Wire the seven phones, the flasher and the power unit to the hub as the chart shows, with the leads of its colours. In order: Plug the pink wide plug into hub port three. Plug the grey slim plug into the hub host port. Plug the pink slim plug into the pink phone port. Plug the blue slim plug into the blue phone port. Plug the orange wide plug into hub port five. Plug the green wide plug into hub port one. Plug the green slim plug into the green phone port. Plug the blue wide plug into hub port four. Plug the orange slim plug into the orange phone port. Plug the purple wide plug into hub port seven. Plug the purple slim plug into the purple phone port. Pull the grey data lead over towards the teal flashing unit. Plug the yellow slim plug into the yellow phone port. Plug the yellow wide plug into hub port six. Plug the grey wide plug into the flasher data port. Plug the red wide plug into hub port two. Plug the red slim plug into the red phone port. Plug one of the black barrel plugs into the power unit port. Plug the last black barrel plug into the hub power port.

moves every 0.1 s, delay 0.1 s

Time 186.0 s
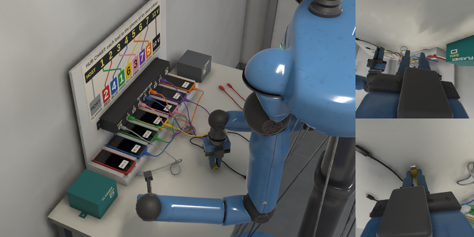C541 R540822554500600500402500481015e620764557 L487805498509577563401499515026e561766459

R486474525500521500500 L496504527479526505500
R481477533500528499500 L494503527479526508500
R479481537500532499500 L494503527480526510500
R478483538501533500500 L493502527482526512500
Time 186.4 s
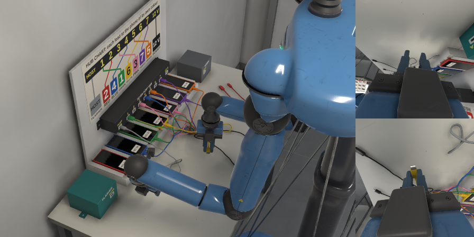C541 R532812568500600499402500521015e610766555 L484807510518594528415500553029e547765464

R478483539501533500500 L491501528484526514500
R478483539500534500500 L490502528487526514500
R478483539501534500500 L490503528490525512500
R478484539501533500500 L489505529494523508500
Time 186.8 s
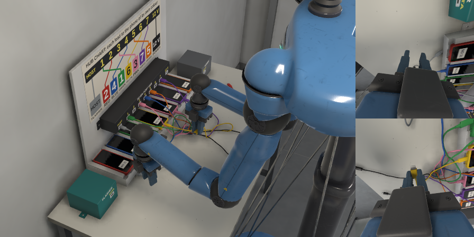C541 R522804585500600500426500568015e595765560 L480808523504600502443500582029e540763473

R477484538500534500500 L489507529498522504500
R476483539501534504500 L488507528500522502500
R476483540503534506500 L488508528501522501500
R477483539502534505500 L490508527501520500500
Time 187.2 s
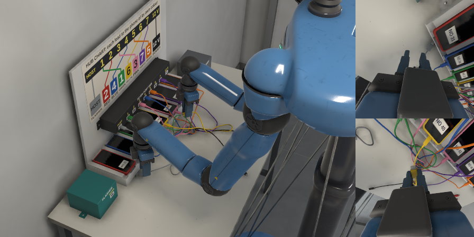C541 R512797603495600502471497596015e583762568 L474811536500600500475500597029e533759482

R477483539500534503500 L491506525500518500500
R477483539499533501500 L493504519500514500500
R478484538498532500500 L495503512501509500500
R479488533497528498500 L498502505501504500500
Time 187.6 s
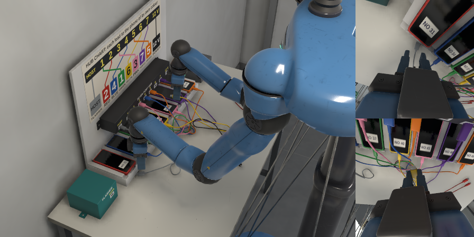C541 R501790621495600503522498597015e569755579 L471814544500600500497500600029e528756488

R480494526497521495500
R481501519498513496500
R482506513
R487507508500501501500
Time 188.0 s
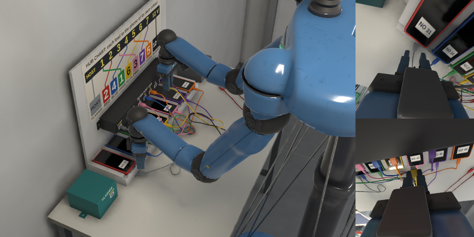C541 R493790630501600500543500590015e558747587 L471814545500600500498500600029e528756488

R492504504
R496502502
hold
hold
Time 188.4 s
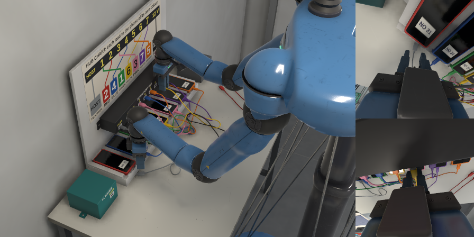C541 R490791631500600500543500590015e556745588 L471814545500600500497500600029e528756488

hold
hold
R497499501
R494499503
R492500504
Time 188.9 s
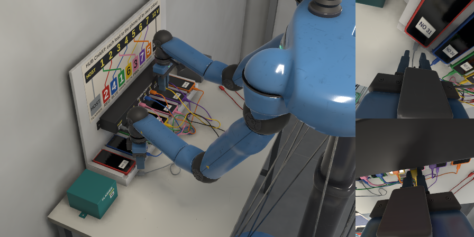C541 R489791632500600500543500590015e555744589 L471814544500600500497500600029e528756488

R492500504
R492499504
R492499503501500501500
R494499502
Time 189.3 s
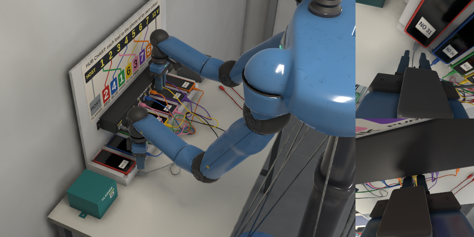C541 R487792633501600499543500590015e553741590 L471814545500600500497500600029e528756488

hold
hold
hold
R493499503501500503500
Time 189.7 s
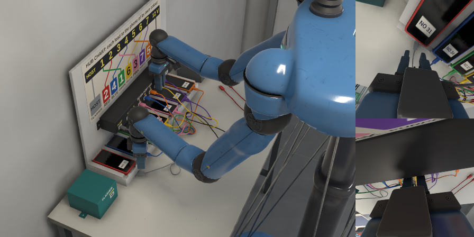C541 R486792633501600500543500590015e552741590 L471814544500600500497500600029e528756488

R491499504502500504500
R490499505
R489499505502500504500
L498501501
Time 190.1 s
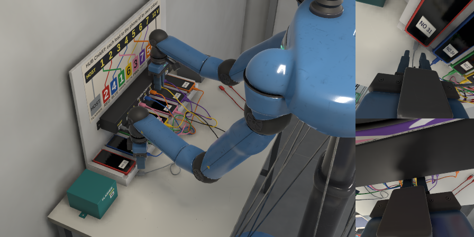C541 R485792634499600500543500590015e552740590 L472814544500600501497499600029e528756488

R490499505
R496498502501500501500
R501498500500500499500
R502498499
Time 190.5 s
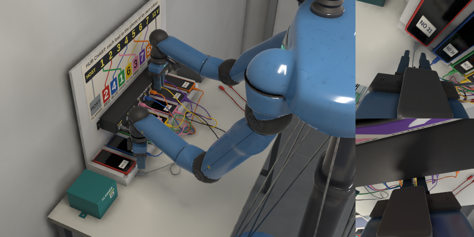C541 R485792634499600501543500590015e552741590 L472814544500600500497500600029e528756488

hold
hold
hold
R501498499499500500512 L501505500500502500497
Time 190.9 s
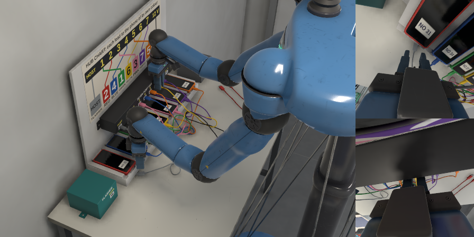C541 R485792634500600501543500590015e553741590 L471814545500600500497500600029e528756488

L502512500500504500500
L503520499500505500500
L504525500500506501500
L504524500500506501500
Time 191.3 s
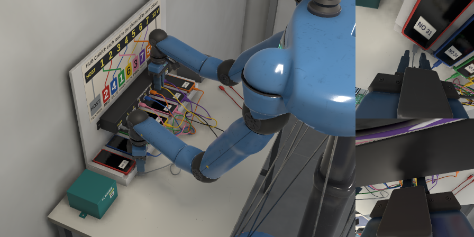C541 R486792634500600500543500590020e553741590 L472821545500600500504500600029e528756488

L502520500
L501513500500501500500
R500500500 L500508500500501500474
R501497499
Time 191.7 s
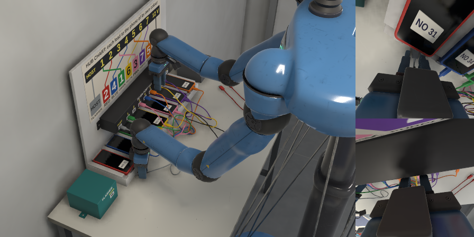C541 R486791633500600500543500590027e553741590 L473829545500600500508500600019e528755489

R502493499
R506489497
R510486495
R511488495
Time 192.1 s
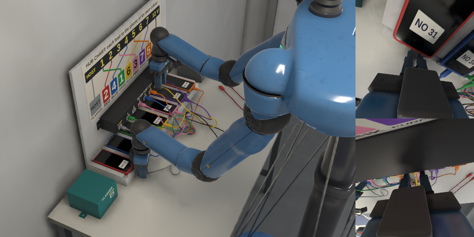C541 R488787632500600500543500590027e555743589 L473829545500600500509500600015e528755489

R509492496
R505496497
R501499499
hold
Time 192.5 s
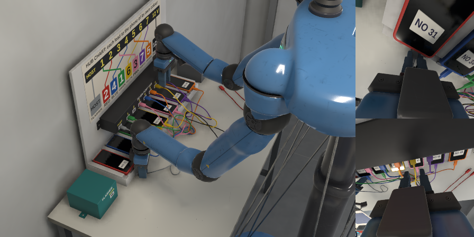C541 R491784631500600500543500590027e556745588 L473829545499600500509500600015e528755489

hold
hold
hold
R506501505500501500500 L501498499
R513502511500503500503 L503493496
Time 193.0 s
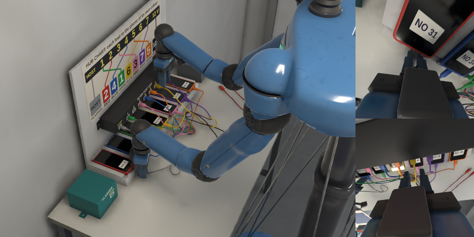C541 R491784631500600500544500590027e557745589 L473829545499600500509500600015e528756489

R524504519500506500500 L504487490500501501500
R534505527501509500500 L505483483500503502500
R540508530500511500500 L503482472501506504500
R540511531500511500500 L499483464501509506500
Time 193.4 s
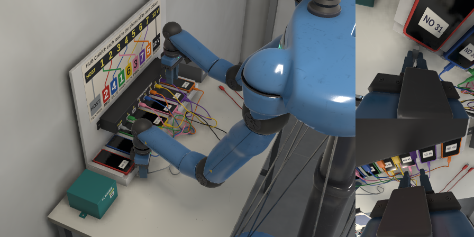C541 R503787641500600500553500585030e564748592 L474823539497600501512500599015e535760481

R540516531500511500500 L495487460501510507500
R538519531500511500500 L492490459501511508500
R538521530500511499500 L488494459502512508500
R538522530501511499500 L484497460502512508500
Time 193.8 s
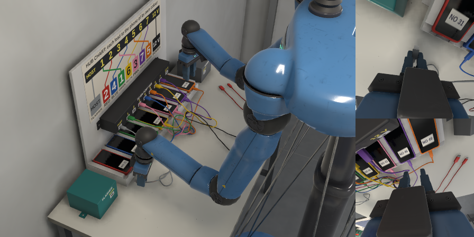C541 R521794655500600499567501574030e573750596 L472817521486599505528499596015e544764469

R538522531501511500500 L480500466502510507500
R538522531501511500500 L479503475502508506500
R537522530500511500500 L478505487501505504500
R537523530500511500500 L478506496500502502500
